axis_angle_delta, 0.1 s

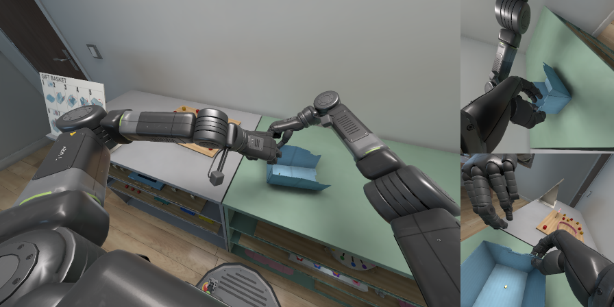R 535 42 96, -32 15 -94, -7 98 19, 0, tips 14 41 124, 24 55 125, 6 56 125, -10 42 56, -22 42 51. L 429 61 144, 52 -2 -85, -15 98 -12, 28, tips 14 -26 125, 24 -68 126, 6 -69 126, -10 -40 66, -22 -39 60. Base. Head 22 44. Camera 95 31 510, 63 27 -73, 37 -93 -2

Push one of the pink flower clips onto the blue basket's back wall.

right position: -0.6 0.2 -0.2; thumb: 0.2 1.6 -0.6; index: -0.2 -0.8 -0.3; middle: 0.0 -0.8 -0.4; ring: 0.0 0.1 0.0; little: 0.0 0.0 0.0
left position: 1.4 5.3 1.0; rotation: 0.00 0.16 0.99 7.1; gripper: 3.0; thumb: 0.0 0.1 0.0; index: 0.0 -0.1 0.0; middle: 0.0 -0.1 0.0; ring: 0.0 0.0 0.0; little: 0.0 0.0 0.0
base: 0.0 0.0 0.0
